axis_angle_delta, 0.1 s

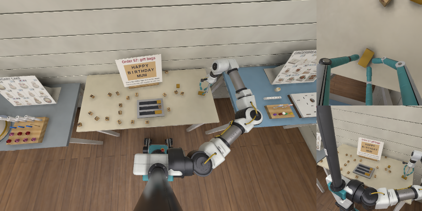R 606 -401 47, -7 1 -100, 98 -18 -7, 33, tips 0 -38 200, 13 8 200, -13 8 200. Base. Camera 117 -9 918, 36 1 -93, 1 -100 -1

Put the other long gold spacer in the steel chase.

position: 0.2 0.0 -2.1; gripper: 3.3; thumb: 0.0 0.0 0.0; index: 0.0 0.0 0.0; middle: 0.0 0.0 0.0
